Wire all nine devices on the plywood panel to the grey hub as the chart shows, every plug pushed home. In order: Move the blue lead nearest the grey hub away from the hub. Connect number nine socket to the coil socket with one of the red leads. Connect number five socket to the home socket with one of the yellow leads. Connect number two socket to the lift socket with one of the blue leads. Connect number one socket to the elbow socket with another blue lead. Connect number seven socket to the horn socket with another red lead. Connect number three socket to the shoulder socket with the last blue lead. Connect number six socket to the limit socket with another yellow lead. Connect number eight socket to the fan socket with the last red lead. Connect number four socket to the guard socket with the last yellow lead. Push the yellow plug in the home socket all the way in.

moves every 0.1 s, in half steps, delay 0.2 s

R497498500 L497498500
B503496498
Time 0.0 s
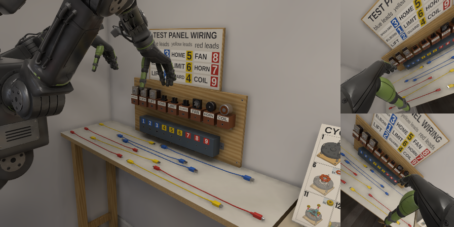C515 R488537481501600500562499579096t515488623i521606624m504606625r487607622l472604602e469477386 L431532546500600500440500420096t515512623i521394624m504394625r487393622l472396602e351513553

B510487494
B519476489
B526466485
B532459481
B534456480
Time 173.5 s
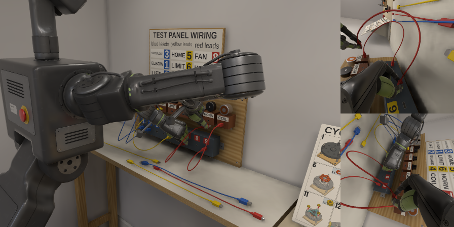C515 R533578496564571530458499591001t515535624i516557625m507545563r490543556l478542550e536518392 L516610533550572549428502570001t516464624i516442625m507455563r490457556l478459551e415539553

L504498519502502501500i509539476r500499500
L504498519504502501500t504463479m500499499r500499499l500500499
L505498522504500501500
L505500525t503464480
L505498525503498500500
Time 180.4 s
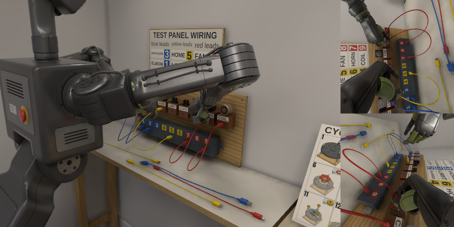C515 R537579514547570553425500566000t517537623i516557625m507545564r490542557l478541552e537515404 L477579522498571570400501496016t515474624i515431626m507456574r490460566l479460559e417523551

R518498510500500497500
R518500510
R512502510
R511504512
R512500513
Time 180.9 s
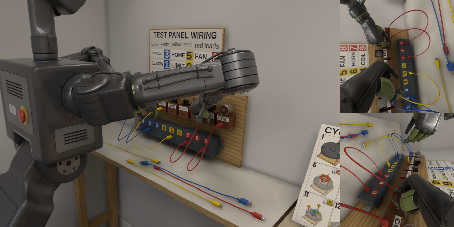C515 R538579515547571553424501565000t516539623i516558626m507545563r490543556l478541551e537518405 L477579522498571570400501496016t515474624i515431626m507456574r490460566l479460559e416523551

R514498514
hold
R511502509
R503500505
R497498503503504500500
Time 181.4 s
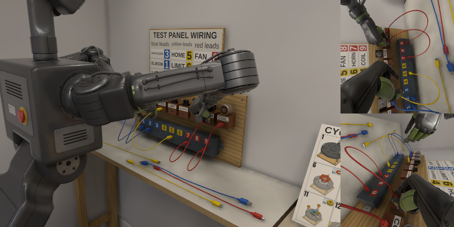C515 R538578515547571553424501565000t517538623i517558625m507545563r490543556l478541551e537518405 L477578522498571571400501496016t515474624i515431626m507456574r490460566l479460559e417523551

R497498503e500498497
R497498503e503510497
Rt505537479e502504501
hold
Rt504529486i506468484
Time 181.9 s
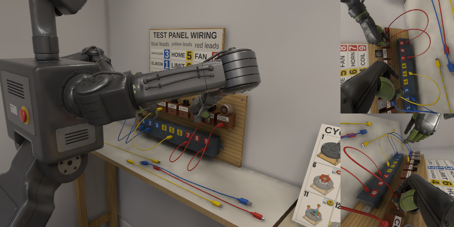C515 R538578515547570553425501566000t516538623i517558625m507545563r490543556l478541551e537518404 L478579523498571570400501496016t515474624i515431626m507456574r490460566l479460559e417523551

Rt501511496i502488496
Rt500499500i500501500
Rt500497500i500503500
Rt499496500i499505500
Rt499489500i499511499m500499505r500498503l501499504
Rt499489500i499508499r500499503l501499503
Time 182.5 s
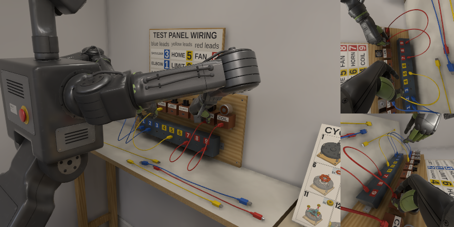C515 R538578515548570553425501566002t516535624i516560626m507545563r490543556l478541551e537517404 L477579523498571570400501496016t515474624i515431626m507456574r490460566l479460559e417522551

Rt499494501i499504500m499499509r500498506l501498506
R493494496m499500506r500499504l500499503
R478476486502500501500m500500502l500500503e499496483
R465460473502502501500m500500502r500500502l500500502e496492468 L497500500500498500500
R474468457499514502500m500500502r500500502e496498452 L497506495500492500500
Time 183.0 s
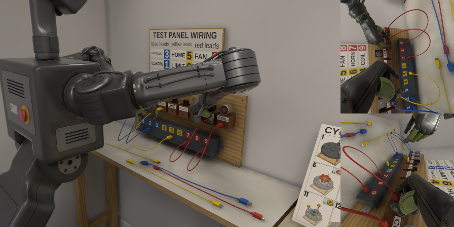C515 R538578515548570553425500566016t515525624i515569625m506543571r490541562l478539556e537517404 L477579523498571570400501496016t515474624i515431626m507456574r490460566l479460559e417522551

R490482447499526502500r500500502l501500502e497516448 L496514492500486500500
R505492441500532500500r500500502 L498518490500480500500
R511500441498536499500m500501501 L499522492500478500500
R512504442498538499500 L499522492500478500500
R512508442501536498500 L496524492500480500500
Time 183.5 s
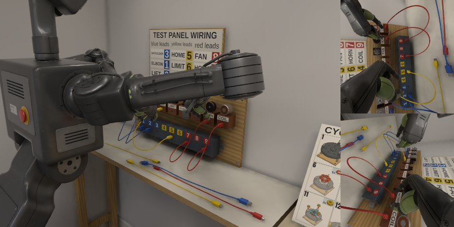C515 R534572503555571545437499577016t515525625i515569626m506543573r490541565l479539559e536519391 L477582521491571570401500486016t515474624i515431626m507456574r490460566l479460559e422525548

R511514444501536498500 L496524492500480500500
R512520445500536500500 L496524492500480500500e531510476
R515526448500536500500 L498524490500480500500e531494476
R517530449500536500500 L499524492500480500500e532492472
R518534447499536502500 L499526492500480500500e530498471
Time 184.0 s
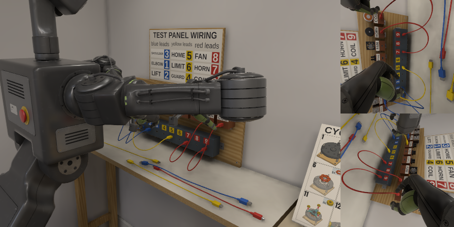C515 R539576486567570524467499595016t515525625i515569626m506544574r490541566l479540559e534527380 L477589519477571566406500467016t515474624i515431626m507456574r490460566l479460559e430531543

R520538449499536502500 L496526492500480500500e528496474
R522540453498536499500 L495526490500480500500e524508478
R525540455498536499500 L498524490500482497500e518532481
R525546455500536500500 L498528490500482500500
R525544455500536500500 L496526489500480500500
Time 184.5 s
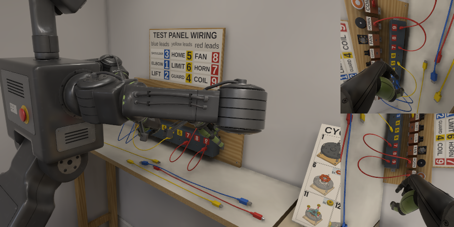C515 R545586470571571500501499600016t515525625i515569626m506544574r490541566l479540559e533531376 L476596516464571561414500449016t515474624i515431626m507456574r490460566l479460559e438531535

R526542457500536500500e503508503 L498524487500480500500e522512474
R526546457500536500500e505510512 L498528487500480500500e523508470
R525546458498536499500 L498528490500478500500e519508474
R522546458498534499500 L496530489500478500500e518516473
R519540461500532500500 L498526487498482499500e516518475
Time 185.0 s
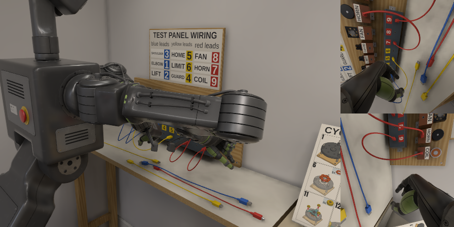C515 R553600457566571476535499593016t515525625i515569626m506544574r490541566l479540559e534536378 L476604513453571553425500434016t515474624i515431626m507456574r490460566l479460559e443538529

R518536466500530500500 L498524490498484499500e514516478
R512526473499522502500 L497518495500488500500e509510486
R506510487500512500500 L497506497500492500500
R500504494 L497502497
hold
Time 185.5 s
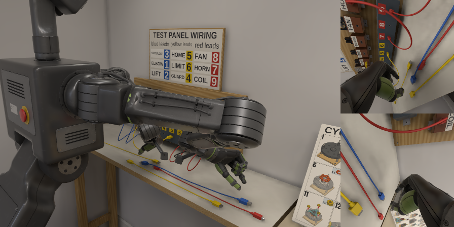C515 R559611446556572458560499580016t515525625i515569626m506544574r490541566l479540559e535540381 L475612510445571544437500422016t515474624i515431626m507456574r490460566l479460559e447542524

R497498500
hold
hold
R504524498 L500524503501494498500
R508548496 L503548505501490498500e498548490
R508548496497498500500 L503548505500490500500e495554490
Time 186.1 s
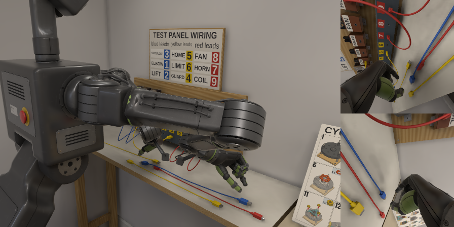C515 R559612446555572457562499579016t515525625i515569626m506544574r490541566l479540559e535541381 L475613510444571543439500421016t515474624i515431626m507456574r490460566l479460559e447542523

R504538498 L502538504e495546490
R498528499 L500528500501498498500e496532492
R496516499 L497518500e497522495
R497508500 L497508500
R497504500t501500500
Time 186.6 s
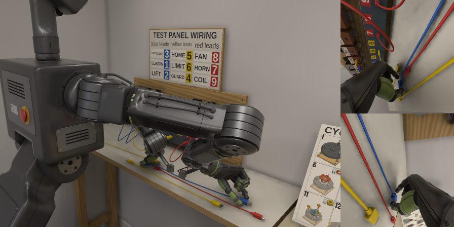C515 R561624445556571457561500579016t514525625i515568625m506544574r490541566l479540559e536545385 L476624511441571540444501417016t514474624i515431626m507456574r490460566l479460559e446554521

Lt502501500
Rt502500500
Rt502506500i501495500 Lt502495500i500505500
R496500499 L496500499t502496500
R494496498t502506500i501494500 L496498499t502495500i501506500
R494496498t501506500i501493500 L496498499t502495500i501507500
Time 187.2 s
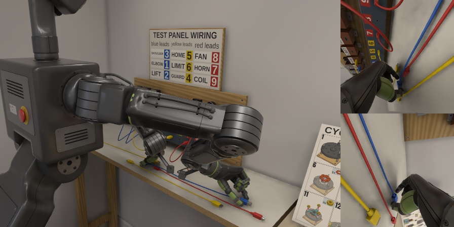C515 R561624445556571457561499579014t514527625i515567626m506544574r490541566l479540559e536545386 L477625511442571540444502417014t513474624i515433626m507456574r490460566l479460559e446555521

Rt501505500i501494500 Lt501496500i501507500
Rt500505500i501493500 L496498499t501496500i501507499
Rt500501499i500496499 Lt501496500i501508499
Rt500507498i501491497m500500499 Lt501499500i501504499
Rt501514495i502486495m500500497r500500497l500500497 Lt501493498i501509497m500500499r500500499
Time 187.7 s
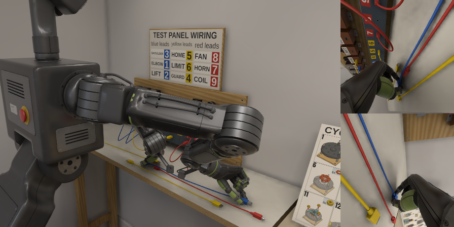C515 R561624445556571457561500579004t515533625i515562627m506544574r490541566l479540559e536545385 L476624511442571540444501417005t514468624i515439626m507456574r490460566l479460559e446555521

Rt501511497i501490497 Lt502486495i503515494m500500497r500500497l500500497
Rt501509498i501492498m500500497r500500497 Lt502482494i503518493
Rm500500497r500500497l501501498 Lt502483494m500500497r500500497
R497494500m500500497l501501498 L496494499m500500497r500500497l501499498e504490498
R494470498m500500497r500500497l500501498 L494470495t501489497i502513496m500500497l501499498e510462501
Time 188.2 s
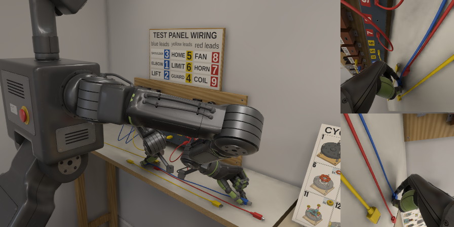C515 R561624445556571457561500579003t515534625i515560626m507544571r490541562l479540557e536545385 L476624511442571540444501417003t515467624i516441625m507456572r490460563l479460556e446555521

R486444498 L490444494t501493498i501508498m500500497r500500497l500499498e510436506
R473428514501494498500t502508497m500500497r500501497l500500498 L476426506500504500500m500500497r500500497l500500498e499422523
R460422535501490498500 L465418523500510500500t501492498i502510497m500500497l500500498e486422535
R453424549500488500500m500500497l500501498 L458416538499512502500t501490497i502511496m500500497r499499498l500500498
R451426558500486500500t501508498r499501499 L455416543499514502500t501488496i502513495m500500497l500499498e461422549
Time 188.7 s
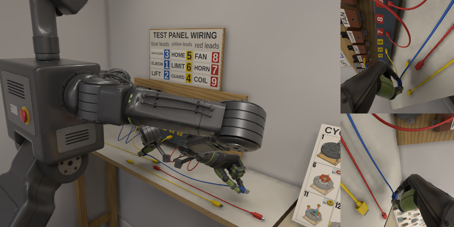C515 R557612447557571459559499581003t515534624i515560626m507544566r490541558l478541553e535542382 L473612511443571542442501419004t515468624i516441626m507456567r491460559l479459553e447543523

R450428560500486500500t501509498i502491497e512482542 L454418545502514501500t502486496i502514495r500499499e458406540
R449426557500486500500m500500499e511472552 L455416541502514501500t502484495i503515495m500499498r500499499l500499499e455384522
R445428558500486500500i501492497 L455416543502514501500t502482494i503517494e445382519
R440440562500486500500 L456420546500514503500t502485496i502515495r500499499e429408529
R435450568500486500500 L459424549499514502500t501488496i501513495r500499499e416428534
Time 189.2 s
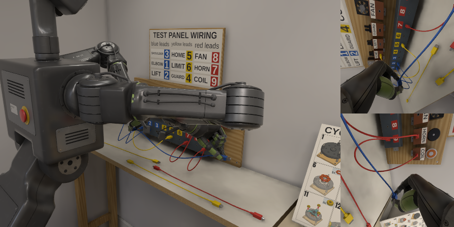C515 R544592463562572467548499588003t515534625i516560626m507544564r490542557l478542552e538535392 L462589523450571549431501427004t515467624i517442626m507455563r490459557l478458551e436517535

R429460568500486500500 L462428551500514500500t501493498i501508497e410430526
R426472569500488500500 L465432551500514500500t501492498i501509497r499499500e409428512
R423482569500488500500 L469436549502514501500t501492498i501508498e405444514
R420492566500488500500 L473444548502514501500e405468519
R418502566500488500500 L474450549500512500500t501491497i501509497e404482521
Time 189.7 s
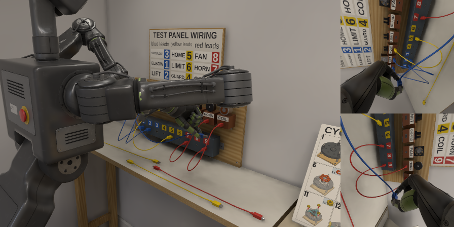C515 R525581483565572476536499593003t515534624i515560626m507544564r490542557l478542552e538529416 L452569537457571555422501438005t515468624i516441626m507455563r490458556l478458551e412495542

R419510568500488500500e461500605 L477454549500512500500t501492498m500500501e408496522
R420516563500490500500e449476601 L481458547500512500500l500500501e414510521
R420520561503490500500e443476596 L484460547500512500500t501490497i501510497
R420522561503490500500t500509497i501491497e439498587 L484464544500512500500t501491497i501509497
R420526558502488501500t500508498e441518576 L485468542503514500500t502489497i502510497m500500499l501500500
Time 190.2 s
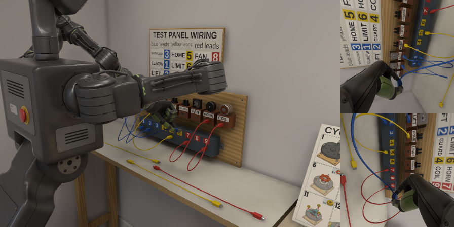C515 R503583502568572483526499597003t515534624i515560626m507544564r490542557l478542552e528527445 L446557551464571560415500448005t515468624i516442626m507455563r489457556l478458551e386491547

R418530554502486501500e440524567 L487470544502514501500t501488497i502513496
R418528551502484501500t501510497i502490497r500501499e438530560 L487472544500516500500t502486496i503514495
R416532547500484500500t501509497i501492498l500500499 L487478544500516500500t501488497i502513496l500500499
R413534541502480501500t501510497e451584537 L487484544500518500500t502486496i502514495
R413538531502476501500t501511497i501489497e458608522 L487492544500522500500t502485495i502516494
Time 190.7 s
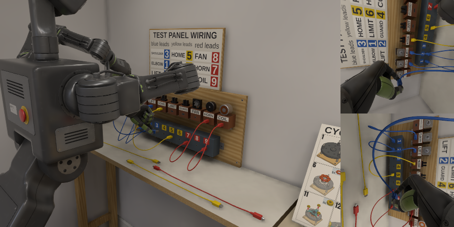C515 R480591518569572491514499599003t515534625i516560625m507544564r490543556l478542552e511531467 L442549564472571565408500461004t515467624i516441626m507455563r489457556l478458551e366496549

R416542518503472500500t501512496i502487495m500501499e460602510 L489504541500526500500t502483494i503518493
R423542511503468500500t502514496i503485495e467590498 L489518538500526500500e441562502
R446538512502464501500t502515495i503484494e488572487 L488532532500528500500e445572503
R472532524502464501500t502517494i503483494e508554475 L491542526500530500500
R500522537503464503500e526542467 L495548522500530500500
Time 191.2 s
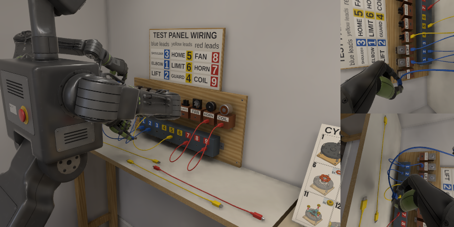C515 R457603526569572509488499599003t515534624i516560626m507545563r490543556l478542551e499555473 L439551576487571569402500482004t515467624i517441626m507455563r489457556l478458551e349508549

R522514548503462503500e538528461 L496554517500528500500e462558492
R540508558502462501500e547504463 L497560513500528500500
R555504568503462500500e549478470 L495562512500528500500t502485495i501516494
R564500573502462501500e548464475 L495564509500528500500t502487496i501514495e475538486
R570498575502464501500e540460481 L496564507500528500500t502489497i502512496e481536489
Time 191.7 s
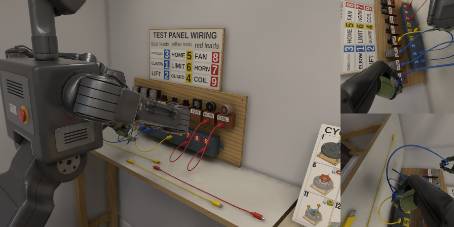C515 R460609541561572533455498589003t515535624i516560626m507545563r490543556l478542551e505564464 L439567582507571570401499510004t515467624i517441626m507455563r489457556l478458551e338524548

R568496571502466501500 L496560507500526500500t502490497i502511496
R560494562502470501500 L498552506500522500500t501493498i501508497
R543494539502480501500 L499534502500516500500l501500501
R524494521502488501500 L500518500t501492498m500500501
R510494506t501514495i502484494 L500506497498504499500i501508498
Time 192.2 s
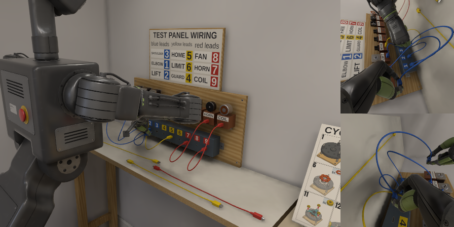C515 R476609560549571550430498571003t515535624i516560626m507545563r490543556l478542551e514554461 L438583585522571566406499533005t515468624i516441626m507455563r489457556l478458551e334531546

R503496500t501509498i501490497
Rt501507498i501491497
hold
Rm500499501
hold
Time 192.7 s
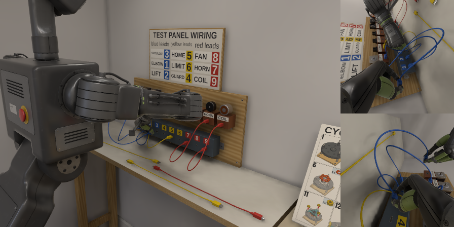C515 R478609562547571552427497569004t515534624i516560626m507545563r490543556l478542551e515552461 L438585585525572565407500536005t516467624i516441626m507455563r489457556l478458551e334531546

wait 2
R501496496 L501496496
R504496495 L502496494
R504498495
hold
L501498496
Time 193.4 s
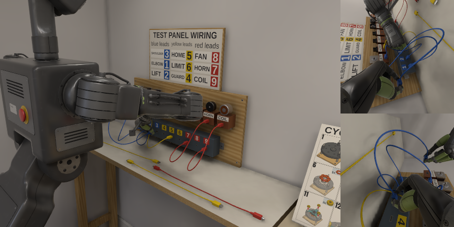C515 R478608562547571552428497569004t515533624i516560625m507544564r490543556l478542551e515552460 L438585585525572565407500536005t516467624i516441626m507455563r489457556l478458551e334531546

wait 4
Lt500492498
hold
hold
R505498504
R509500511499502502500
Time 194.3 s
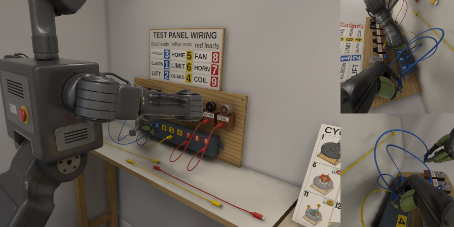C515 R479609562547572552428497569004t515533624i516560625m507544564r490543556l478542551e515552460 L438585585525572565407500536005t515467624i516441626m507455563r489457556l478458551e334531546

R508502512
R504502511
R504500508
R506500505
R505498504
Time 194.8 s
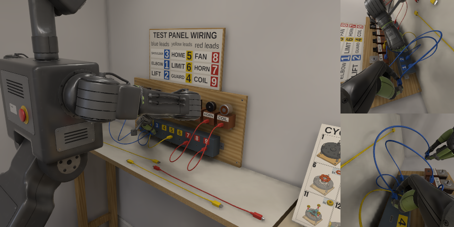C515 R480610565547572551428497569004t515533624i516560625m507544564r490543556l478542551e514552462 L438585585525572565407500536005t515467624i516441626m507455563r489457556l478458551e334531546

R506498502
Rt501510497i501491497
Rt500512497i501489497
Rt501513496i502487496m500501499
Rt501515495i503486495
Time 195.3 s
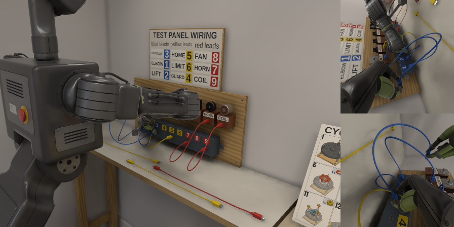C515 R481610566547572551428497569004t516533624i516559625m507544564r490543556l478542551e513552463 L438585585525572565407500536005t515467624i516441626m507455563r489457556l478458551e334531546

Rt501516494i503484494
Rt501518494i502482493
hold
hold
hold
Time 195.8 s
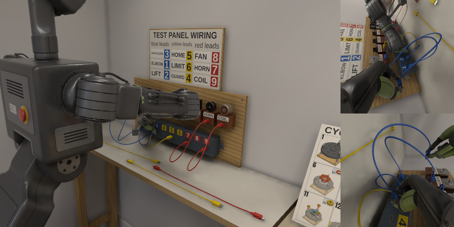C515 R481610566547572551428497569003t516534624i516559625m507545563r490543556l478542551e513552463 L438585585525572565407500536005t515467624i516441626m507455563r489457556l478458551e334531546

R507496501497498500500t502528488i505473487m500499501
R513496503494498500500t505540478i508462477
R516496506496498499500t505541478i508461477
R519498508i508461476
R519498508498498499500t505540478m500501499
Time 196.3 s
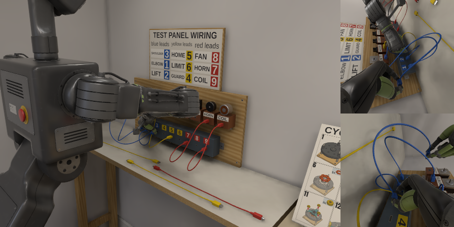C515 R482610567546573550427498569002t516535624i516559625m507544563r490543556l478542551e513550463 L438585585525572565407500536005t515467624i516441626m507455563r489457556l478458551e334531546

R523500507498498496500
R526500506
R526500506e496484507
R525502508498502499500e495486506
R519504508e493496505
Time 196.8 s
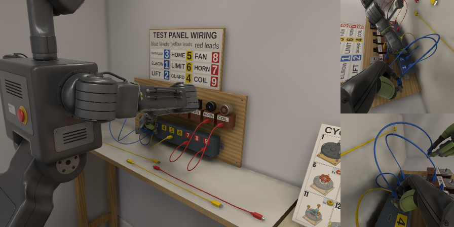C515 R483610568546573551425501567001t517536624i516560625m507545563r490543556l478542551e512547465 L438584584525571565407500536005t515467624i516441626m507455563r489457556l478458551e334531546

R521500510e492496509
R521496510e495492506
R522498508e497494503
R519500506e500498500
R512500502502504501500e500506500
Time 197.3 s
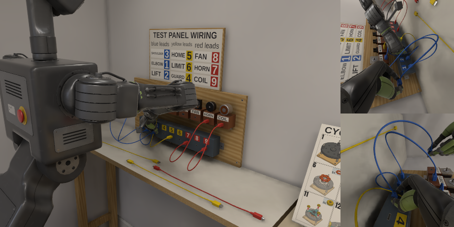C515 R483609568546573550425501567001t517536624i516559625m507545563r490543556l478542551e511545466 L438584584525571565407500536005t515467624i516441626m507455563r489457556l478458551e334531546

R504498498503504503500
R503498500
hold
hold
hold
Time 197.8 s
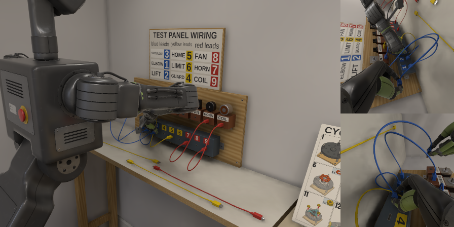C515 R483610568546573550426500568002t516536624i516559625m507545563r490543556l478542551e512547465 L439585585525572565407500536005t515467624i516441626m507455563r489457556l478458551e334531546

Rt504536481i507463479m500499501
Rt501519492i503480491m500498503r500498504l500500502
Rt499498499i500501499m499500506r500497508l501497505
Rt499491500i499509500m499499507r500499506l501497507
Rt499490501i499510501r500500503
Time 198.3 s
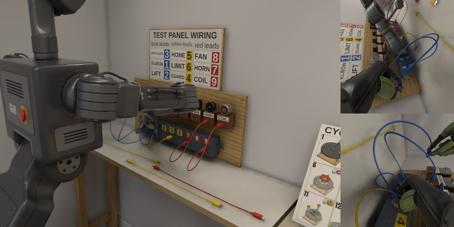C515 R483610568546573550426500568002t516534624i516559625m507544565r490542558l478542552e512547465 L438585585525572565407500536005t515467624i516441626m507455563r489457556l478458551e334531546

Rt499491501i499509501m500500502r500500502l501500504
Rt500497500i500503500m500500502r500500502l501500502
Rm500500502r500500502
R493486486t500501500m500500502r500500502
R479464472m500500502
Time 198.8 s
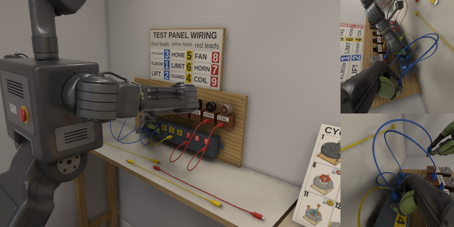C515 R484610569546573550427500568017t515524624i515569625m506543571r490541565l479539559e512547465 L438585585525572565407500536005t515467624i516441626m507455563r489457556l478458551e334531546

R461458454500508500500m500500502 L503494500502502501500
R446470434500518500500i500499500 L506488502500506500500
R437486423500528500500e494522500 L508484506500508500500t499492497
R434494420498534499500e481522513 L508482509500510500500
R431496421501534498500e468528523 L507482511498512499500
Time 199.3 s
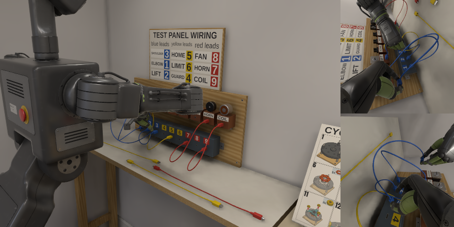C515 R474603557551573546433500574016t515525624i515569625m506543574r490541566l479539560e515547462 L439583586527572565408500538005t515467624i516441626m507455563r489457556l478458551e334531547

R432498419501536498500e458534528 L502484510497514500500
R438488424500536497500e444552529 L498488509498516499500
R455472438500536497500e442562522 L495494509498518499500t502493498
R484450460500538497500e452538520 L495496512498518499500
R517426480500538497500e469492524 L504496517498520499500
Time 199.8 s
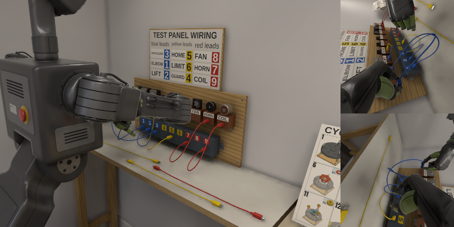C515 R457600536563572528461499592016t515525624i515569625m506543574r490541566l479539560e507556466 L440580589535572559413501550004t513467624i516441626m507455563r489457556l478458551e336530547

R539418497500536497500e491454523 L514494514498522499500
R547424506500532497500e500434521 L522490508498524499500
R539440507500524497500e501434517 L523490504498520499500
R524462502500516497500e498454512 L516492500500514500500
R510480498e498478506
